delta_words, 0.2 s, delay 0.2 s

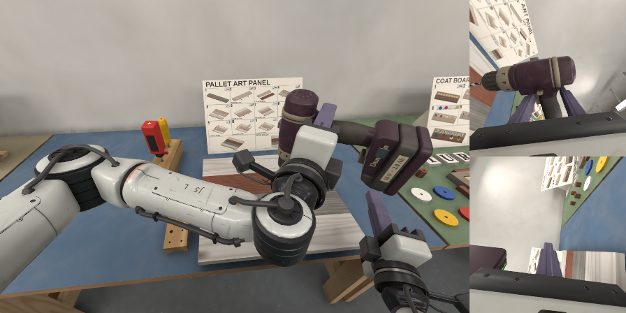R 335 367 284, 31 0 95, 0 100 0, 0. L 179 195 333, 49 1 87, 2 -100 0, 59. Base. Head 0 40. Camera 516, 0 64 77, 100 0 0

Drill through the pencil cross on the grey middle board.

R left 2 away 2 tipaway 0 L left 3 up 4 away 2 tipright 1 close 10 B502500503 E500500
